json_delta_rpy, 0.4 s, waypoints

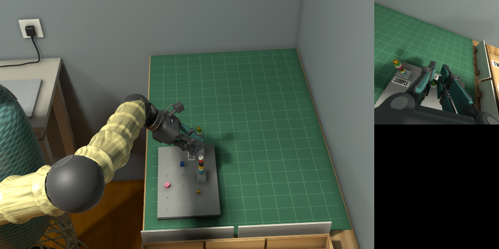R 584 292 161, 65 30 -70, 42 -91 0, 14. Camera 993 -807 1315, -27 69 -67, 94 33 -4

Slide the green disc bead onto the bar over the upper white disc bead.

{"arm": {"position": {"x": 8.6, "y": 0.7, "z": -0.4}, "rotation": {"roll": 0.1, "pitch": -0.1, "yaw": 0.1}, "grip": 0.10}}
